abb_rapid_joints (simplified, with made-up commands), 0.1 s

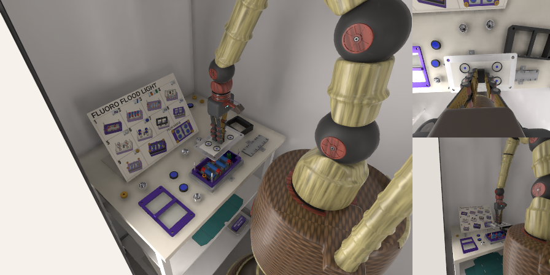R joints 26 10 25 122 -2 23 -5, 393 -178 150, -1 -2 -100, -32 -95 2, 17. Torso joints 338. Base. Camera 166 514 775, 29 -70 -66, -93 -38 0
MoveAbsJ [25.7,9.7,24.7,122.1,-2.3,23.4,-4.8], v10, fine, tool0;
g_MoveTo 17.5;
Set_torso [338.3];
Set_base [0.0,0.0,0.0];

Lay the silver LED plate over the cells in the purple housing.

MoveAbsJ [21.9,9.4,25.4,122.7,-0.5,22.4,-2.3], v300, fine, tool0;
g_MoveTo 10.0;
